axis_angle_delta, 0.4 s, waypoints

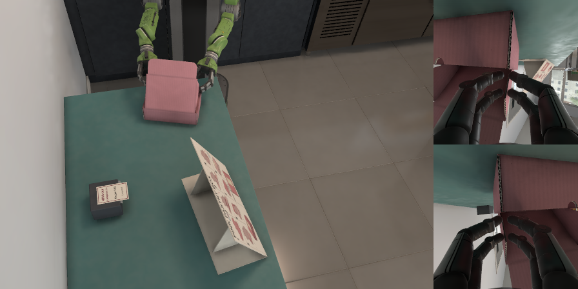R 567 -115 109, 92 23 -32, -23 97 4, 8, tips 18 -13 146, 18 11 146, -18 11 147, -18 -12 147. L 565 110 107, 92 -23 -32, 23 97 -4, 7, tips 18 12 145, 18 -11 146, -18 -12 147, -18 11 146. Base. Camera 1857 274 1428, -60 -3 -80, -11 99 4

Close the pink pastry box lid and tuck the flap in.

right position: -2.3 -1.6 1.4; rotation: -0.10 0.28 0.95 23.3; gripper: 4.4; thumb: 0.0 -1.6 0.0; index: 0.0 1.9 0.0; middle: 0.0 1.9 0.0; ring: 0.0 -1.8 0.0
left position: -2.4 1.6 1.3; rotation: 0.08 0.27 -0.96 23.3; gripper: 4.3; thumb: 0.0 1.8 0.1; index: 0.0 -1.8 0.0; middle: 0.0 -1.8 0.0; ring: 0.0 1.8 0.0
base: 0.0 0.0 0.0
